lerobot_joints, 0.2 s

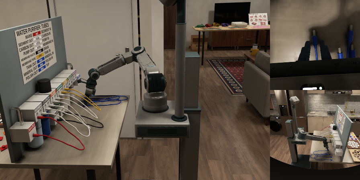R joints 77 73 73 105 -84 50 18, 569 -243 32, 33 5 -94, 15 -99 0, 24. Torso joints 556. Base. Camera 22 1564 768, 10 -94 -33, -100 -9 -4
{"j1.pos": 77.2, "j2.pos": 72.7, "j3.pos": 72.6, "j4.pos": 105.5, "j5.pos": -83.6, "j6.pos": 50.3, "j7.pos": 17.8, "grip.pos": 21, "t1.pos": 556.3, "forward.pos": 0.0, "left.pos": 0.0, "turn_left.pos": 0.0}

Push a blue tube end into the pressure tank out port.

{"j1.pos": 76.3, "j2.pos": 74.5, "j3.pos": 71.7, "j4.pos": 104.5, "j5.pos": -85.8, "j6.pos": 49.8, "j7.pos": 17.7, "grip.pos": 21, "t1.pos": 555.5, "forward.pos": 0.2, "left.pos": 0.0, "turn_left.pos": 0.0}
